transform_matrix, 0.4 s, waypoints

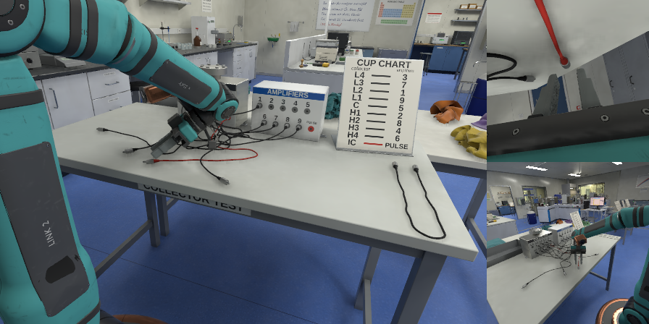R 454 60 38, -46 67 -59, -82 -57 0, 27. Camera -182 -386 364, 86 26 -43, 30 -95 3
matrix: 0.330 -0.825 -0.459 0.454 -0.487 -0.565 0.666 0.060 -0.809 0.003 -0.588 0.038; gripper: 0.027

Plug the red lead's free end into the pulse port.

matrix: 0.329 -0.826 -0.458 0.449 -0.488 -0.564 0.666 0.068 -0.809 0.004 -0.588 0.017
